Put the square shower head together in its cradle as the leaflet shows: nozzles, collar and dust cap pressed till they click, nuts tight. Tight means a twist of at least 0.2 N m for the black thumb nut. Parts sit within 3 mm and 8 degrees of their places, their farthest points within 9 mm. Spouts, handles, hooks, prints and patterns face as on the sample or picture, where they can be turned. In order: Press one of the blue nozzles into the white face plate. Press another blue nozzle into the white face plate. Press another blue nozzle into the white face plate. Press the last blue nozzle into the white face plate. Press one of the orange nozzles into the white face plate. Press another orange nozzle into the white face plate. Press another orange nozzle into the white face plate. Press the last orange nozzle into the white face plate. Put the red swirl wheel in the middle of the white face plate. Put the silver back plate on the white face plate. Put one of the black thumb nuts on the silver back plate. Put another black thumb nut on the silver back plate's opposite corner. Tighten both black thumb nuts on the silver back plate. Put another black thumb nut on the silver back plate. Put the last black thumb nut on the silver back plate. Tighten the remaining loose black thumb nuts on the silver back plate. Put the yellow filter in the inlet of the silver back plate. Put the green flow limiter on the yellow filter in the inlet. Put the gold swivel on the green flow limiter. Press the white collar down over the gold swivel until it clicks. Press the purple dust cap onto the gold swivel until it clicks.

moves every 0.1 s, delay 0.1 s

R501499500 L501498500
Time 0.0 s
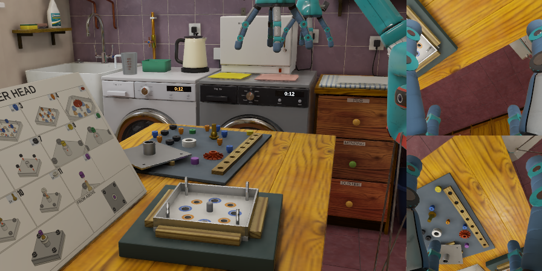C516 R574524573500600500494500400126t500427623i572500623m500572623r428500623e623470628 L536518481501600500507500600126t500573623i573500623m500427623r427500623e598478445

B499500503
L501499500 B498500510
B496500521
R502498499 L502498499 B493500532
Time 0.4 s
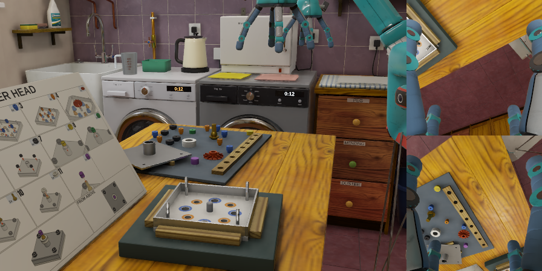C516 R573524572500600500495500400126t500427623i572500623m500572623r428500623e622470628 L537518479501600500506500600126t500573623i573500623m500427623r427500623e599478445

B491501541
R501498499 L502498499 B489502550
B487504559
B485505570
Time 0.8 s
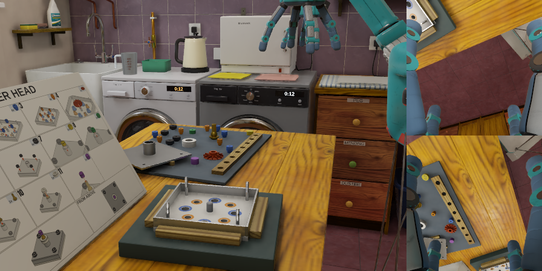C516 R573524562500600500506500400126t500427623i572500623m500572623r428500623e616470623 L548518465501600500494500600126t500573623i573500623m500427623r427500623e612478439

L501499499 B484506580
B483508589
R500499499 L501499499 B483509597
R500499499 B483511605
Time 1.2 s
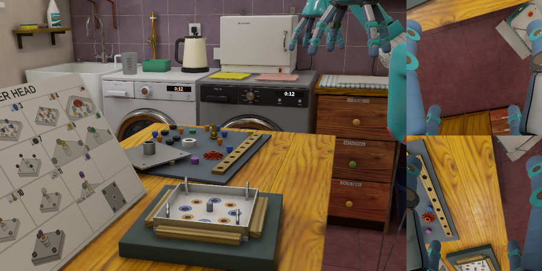C516 R576524547500600500524500403126t500427623i572500623m500572623r428500623e608470615 L568518447501600500477500597126t500573623i573500623m500427623r427500623e634478432

B484513608
R500499499500499500500 L500499499500499500500 B484515608
B484517606
B485519603
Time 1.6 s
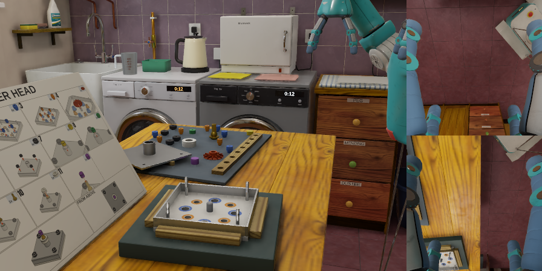C516 R582524527500600500546500411126t500427623i572500623m500572623r428500623e597470601 L597518428501600500454500589126t500573623i573500623m500427623r427500623e665478429

B486521596
B486523592
B488525584
R500499501 B489527577
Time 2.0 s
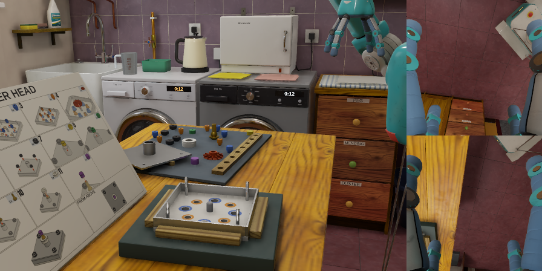C516 R589524511500600500563500422126t500427623i572500623m500572623r428500623e590470586 L624518417500600500438500578126t500573623i573500623m500427623r427500623e691478432

L499499499 B491529564
R499499501500501500500 B493531551
L499499501500501500500 B495533536
B497535517
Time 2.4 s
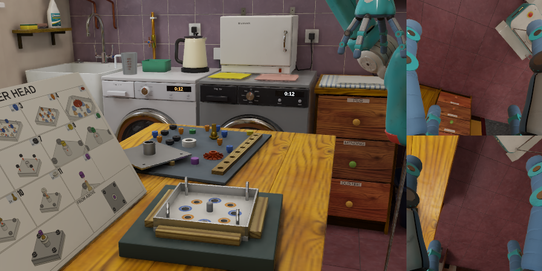C516 R595524499500600500573500432126t500427623i572500623m500572623r428500623e585470573 L644517412500600500427500568126t500573623i573500623m500427623r427500623e709478436

L499499501 B503536512
B515537516
B530537517
B542537528
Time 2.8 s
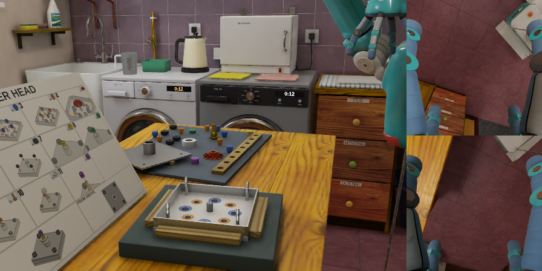C516 R597523487500600500579500439126t500427623i572500623m500572623r428500623e580470561 L653517404500600500421500562126t500573623i573500623m500427623r427500623e716478436

B550537539
B555538545
B557539545
B555541543
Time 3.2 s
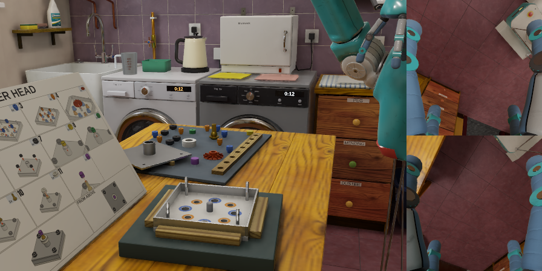C516 R593524453500600500589500453126t500427623i572500623m500572623r428500623e565470525 L662518381500600500412500547126t500573623i573500623m500427623r427500623e719478424

B547541535
B536543520
B523544503
R501497505 B509545486
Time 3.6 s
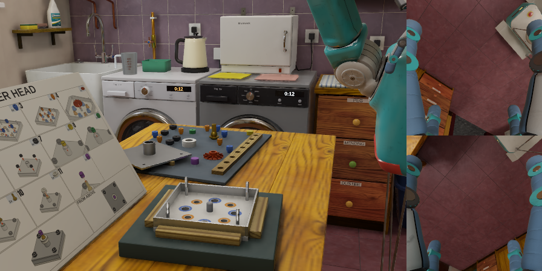C516 R594524422500600501595500468126t500427623i572500623m500572623r428500623e555470487 L674518362500600501406500533126t500573623i573500623m500427623r427500623e724478414

R500498505 L500497504 B503546473
B504545473
L500498499 B509544470
B515543450
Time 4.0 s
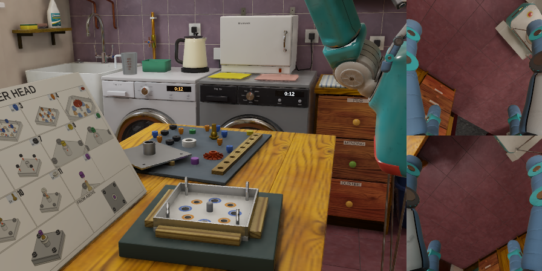C516 R592524422500600500594500466126t500427623i572500623m500572623r428500623e553470484 L670517360500600500406500535126t500573623i573500623m500427623r427500623e722478409

R498499501 B520542433
L498497503 B525540423
B529537415
R499500498 B533534407
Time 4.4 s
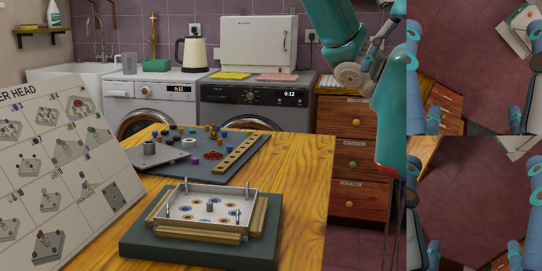C516 R581524421500600500590500456126t500427623i572500623m500572623r428500623e550470486 L651517350500600500411500545126t500573623i573500623m500427623r427500623e710478395

R498500500 L498500500 B536531400
B537528397
R500499500500501500500 L499499500 B539524394
B540520391
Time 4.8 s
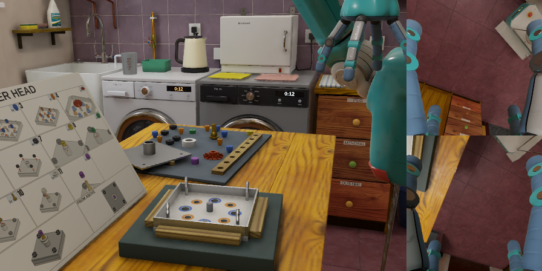C516 R561524424500600500578500438126t500427623i572500623m500572623r428500623e544470494 L615518340500600501422500563126t500573623i573500623m500427623r427500623e683479373

R499499501 L499499500500501500500 B542516390
B541512390
L500498501 B541508392
B541504395
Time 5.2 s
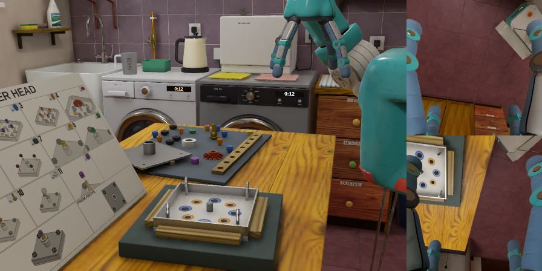C516 R539524433500600500560500420126t500427623i572500623m500572623r428500623e540470505 L572518338501600500440500580126t500573623i573500623m500427623r427500623e646479354

B541500398
B539497404
B537494417
B533491437
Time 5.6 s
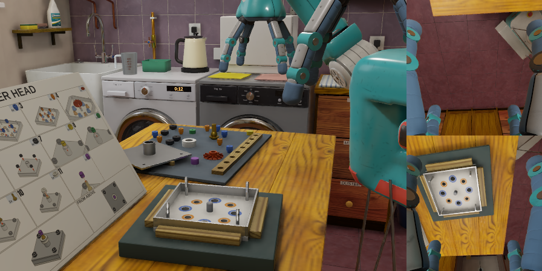C516 R522524449500600500538500407126t500427623i572500623m500572623r428500623e541470517 L529518349501600500463500593126t500573623i573500623m500427623r427500623e605479344

B531488455
R500499500500499500500 L501499499500499500500 B526486475
R500499499 B521485489
R502498498 L504498498 B515484497
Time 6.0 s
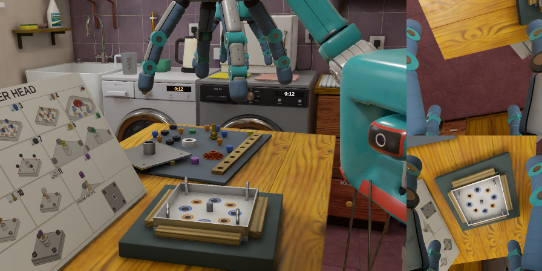C516 R511524462501600500521500402126t500427623i572500623m500572623r428500623e544470527 L500518362501600500480500598126t500573623i573500623m500427623r427500623e572479345

B509483507
B503482513
R502498500
hold
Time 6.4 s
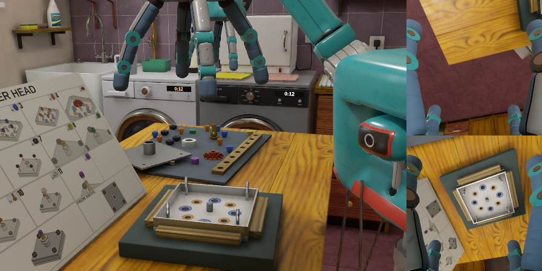C516 R508524461500600500521500402126t500427623i572500623m500572623r428500623e541470527 L497518361501600500480500598126t500573623i573500623m500427623r427500623e565478344

hold
hold
hold
hold
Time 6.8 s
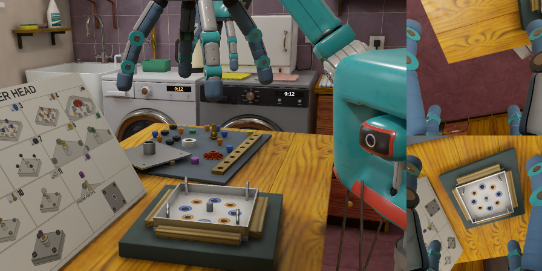C516 R508524461500600500521500402126t500427623i572500623m500572623r428500623e540470527 L497518361501600500480500598126t500573623i573500623m500427623r427500623e566478344

hold
R498502508500497500500t500504500i496500500m500496500r504500500 L505503499500497500500t500496500i496500500m500504500r504500500 B500500500
R494506517500495500500t500512500i488500500m500488500r512500500 L509509498500493500500t500488500i488500500m500512500r512500500
R489510526500492500500 L514515497500488500500t500488500i488500500m500512500r512500500
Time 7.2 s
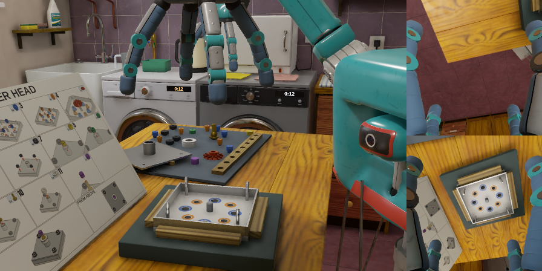C516 R507525462500600500524500403126t500430623i570500624m500570624r430500624e540471527 L498519360501600500476500597126t500570623i570500623m500430623r430500623e567478343

R490511532500490500500t500510499i490500499m500490499r510500499 L521519497500485500500t500490500i489500500m500511500r511500500
R490511533500490500500t500507499i490500499m500490499r510500499 L524522496500483501500t500494500i489500500m500511500r511500500
R487513533500490500500t500506500i489500500m500489500r511500500 L523525494500481500500t500495500i489500500m500511500r511500500
R486513533500489500500t500505500i488500500m500488500r512500500 L523526494500481500500t500495500i489500500m500511500r511500500
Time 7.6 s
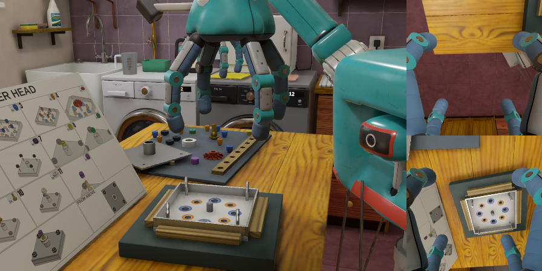C516 R502530476501600500537500407099t500443623i556500623m500556623r444500623e539476538 L507528359500600500455500589099t500557624i555500624m500445624r445500624e574477336

R487513534500489501500t500505500i487500500m500487500r513500500 L524526495500481500500t500494500i489500500m500511500r511500500
R488512534500490501500t500507500i488500500m500488500r512500500 L524525495500481500500t500493500i489500500m500511500r511500500e516506481
R488512533500490500500t500508500i488500500m500488500r512500500 L524525495500481500500t500492500i488500500m500512500r512500500
R487513532500489500500t500509500i488500500m500488500r512500500 L523525495500481500500t500491500i488500500m500512500r512500500e514511480
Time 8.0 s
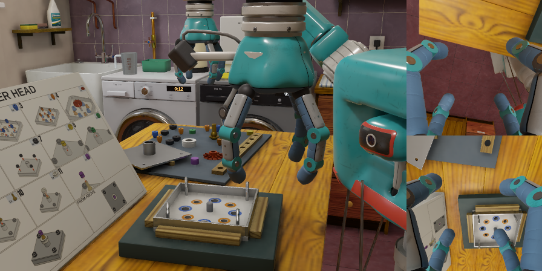C516 R496537490500600499551499414078t500450623i542500623m500542623r458500623e539483549 L517540357500600500432500573079t500550624i543500624m500457624r457500624e582479328

R487513533500489500500t500509500i488500500m500488500r512500500 L524525495500481500500t500491500i488500500m500512500r512500500e514513480
R488512533501490500500t500512500i488500500m500488500r512500500e505511516 L524525494500481500500t500490500i488500500m500512500r512500500e514515480
R487512533501489501500t500512500i489500500m500489500r511500500e505511514 L524525494500481500500t500488500i494500500m500506500r506500500e514514482
R487512532500489501500t500512500i495500500m500495500r505500500e505512514 L523524494500482500500t500487500i495500500m500505500r505500500e513513484
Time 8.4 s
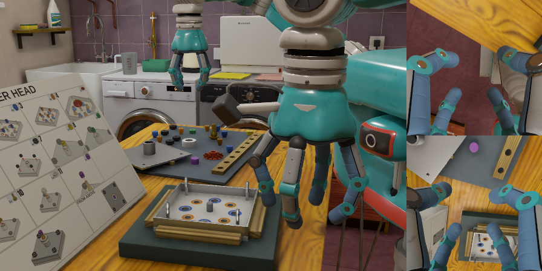C516 R490543505501600500564500424052t500462623i528500623m500528623r472500623e541489557 L527551354500600500414500551054t500539624i529500624m500471624r471500624e588484319

R486513533500489500500t500512500i496500500m500496500r504500500 L522522495500483500500t500495499i492500498m500508498r508500498e513514484
R487512533500489500500t500504499i493500498m500493498r507500498 L517517497500486500500t500483493i473500487m500527487r527500487e510512487
R487512532500490500500t500516493i473500486m500473486r527500486 L512511497500491500500t500494498i493500497m500507497r507500497e506507493
R487513533500490501500t500503499i498500499m500498499r502500499 L507505499500495500500t500482493i481500490m500519490r519500490
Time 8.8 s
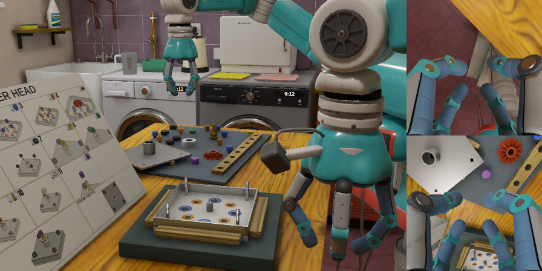C516 R484549519500600500576500435033t500474622i521500622m500521622r479500622e543494562 L534560352500600500405500530023t500523620i513500618m500487618r487500618e593489313

R487513533500489501500t500515494i483500490m500483490r517500490 Lt500504503i515500506m500485506r485500506
R487512533500489500500t500495504i513500506m500513506r487500506 Li514500506r486500506
R487512532500490500500t500496503
R487512533500490501500t500493504
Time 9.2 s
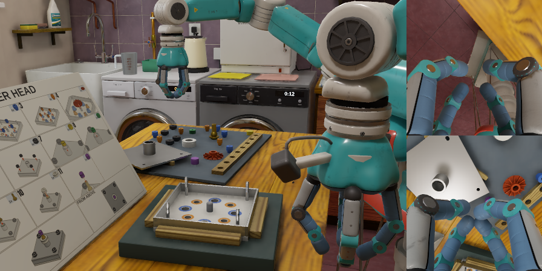C516 R478555533501600500585499448016t500482621i512500619m500512619r488500619e543499566 L536561352500600500404500528031t500523622i521500622m500479622r479500622e594490312

R487513534500489501500 Lm500497501
R487512533500489500500i503500501r497500501
R487512533500489500500
R487512532500489501500
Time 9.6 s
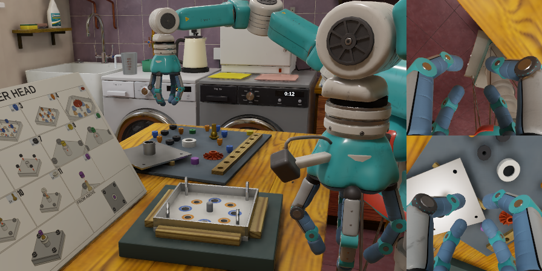C516 R472561548500600499593499462030t500478623i522500623m500521623r478500623e543503568 L536561352500600500404500528037t500525623i525500623m500474623r475500623e594490312

R487513532501489501500
R487513533501490500500e490505495
R487512533500490500500
R487513533500489501500
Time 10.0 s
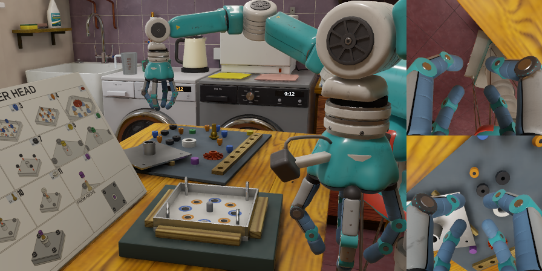C516 R466567562500600500597500477031t500478623i522500623m500522623r478500623e539506567 L535561352500600500404500528038t500525623i525500623m500474623r475500623e594490312

R488515532500489501500 L501499500
R489520527500491500500
R491525521500493500500
R495525513500496501500
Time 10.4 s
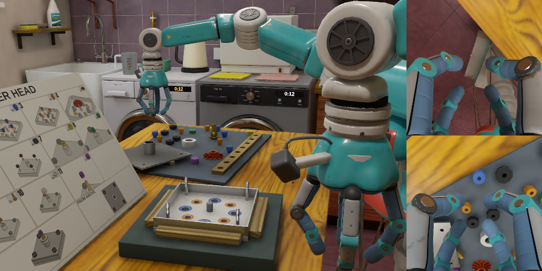C516 R461575575500600500600500491031t500478623i522500623m500522623r478500623e533511564 L536561352500600500404500528038t500525623i525500623m500474623r475500623e594490312

R498520506500498501500
R500511501
hold
hold
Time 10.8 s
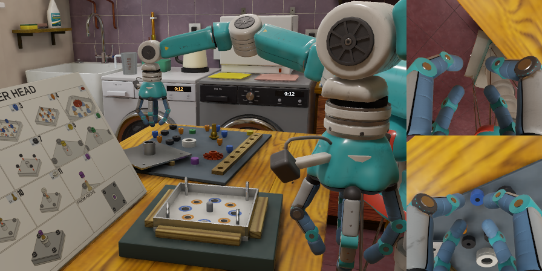C516 R460583577500600500600500494031t500478623i522500623m500522623r478500623e531516563 L535561352500600500404500528038t500525623i525500623m500474623r475500623e594490312

hold
hold
hold
R502497501 L501498500
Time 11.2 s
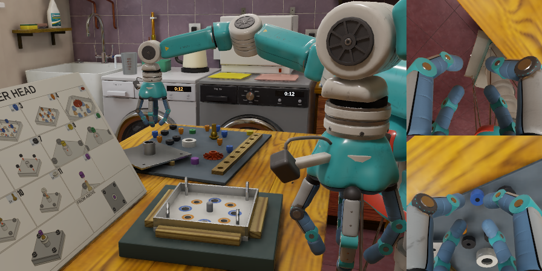C516 R460583577500600500600500494031t500478623i522500623m500522623r478500623e531516564 L535561352500600500404500528038t500525623i525500623m500474623r475500623e594490312

hold
R501498500
hold
hold
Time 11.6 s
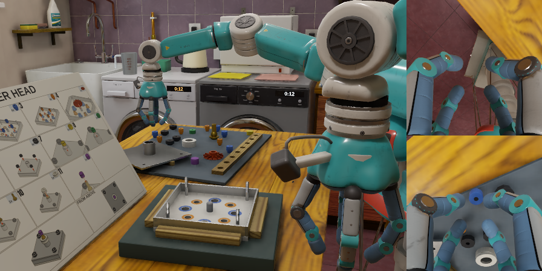C516 R460582577500600500600500494031t500478623i522500623m500522623r478500623e531516564 L536561352500600500404500528038t500525623i525500623m500474623r475500623e594490312

R501507502
R501515503t500504500i496500500m500497500r504500500
R500517502t500505500i495500500m500496500r505500500
R500514501t500505500m500496500
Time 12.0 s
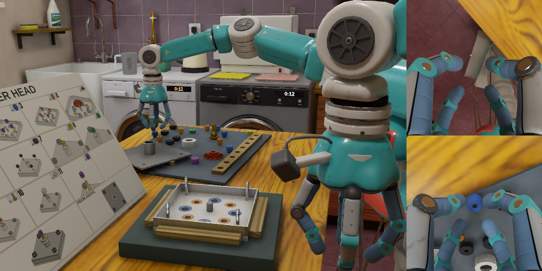C516 R460587578500600500600500494028t500480623i521500623m500521623r479500623e531517564 L536561352500600500404500528038t500525623i525500623m500474623r475500623e594490312

R501508500t500505500i495500500m500496500r505500500
Rt500505500i495500500m500496500r505500500
Rm500495500
Rt500505497i492500496m500492496r508500496
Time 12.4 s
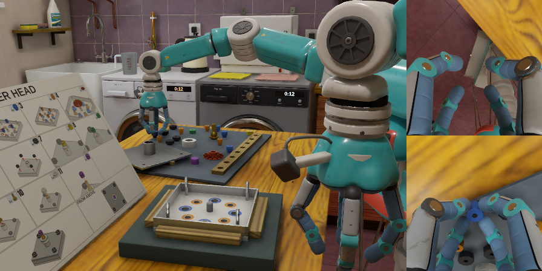C516 R460590578500600500600500494017t500486623i515500623m500516623r485500623e530519564 L536561352500600500404500528038t500525623i525500623m500474623r475500623e594490312

Rt500513492i480500488m500480488r520500488
R501497501t500520486i471500478m500471479r529500478
R501489500t500520486i471500478m500471479r529500478
R501478499t500520487i470500478m500470478r529500478
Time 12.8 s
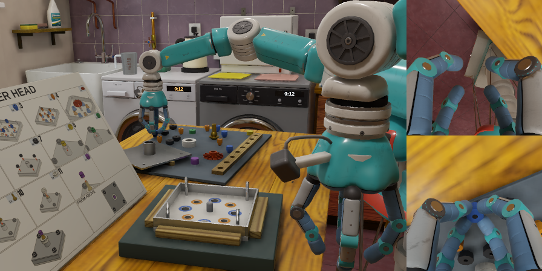C516 R460589578500600500600500494013t500488621i513500622m500514622r487500622e530519564 L535561352500600500404500528038t500525623i525500623m500474623r475500623e594490312

R502465496
R505456490
R510461474501497500500e513475503
R515474459501494500500
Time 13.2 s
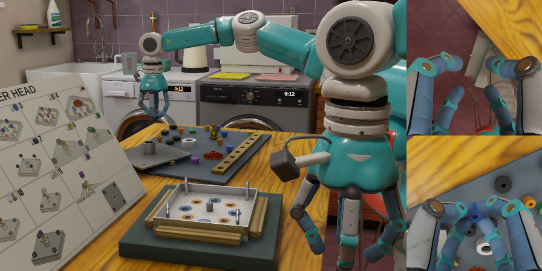C516 R461575575499600500600501495012t500488621i513500622m500514622r487500621e533514565 L535561352500600500404500528038t500525623i525500623m500474623r475500623e594490312

R518487451500494499500
R519495448500494499500
R519499447500494500500
R519499446500494500500
